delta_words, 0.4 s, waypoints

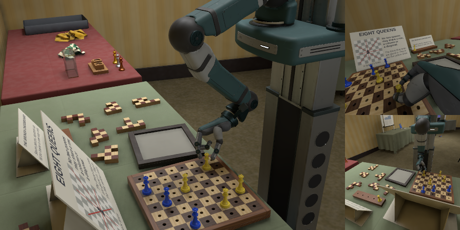R 88 611 950, -16 65 -74, -98 0 22, 13, tips 15 27 124, 15 67 126, 6 43 73. Base. Camera 686, -2 44 90, 100 3 0

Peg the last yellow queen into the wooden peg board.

R left 16 up 28 away 16 cw 5 close 1t500500500i500500500m500500501 B500500500
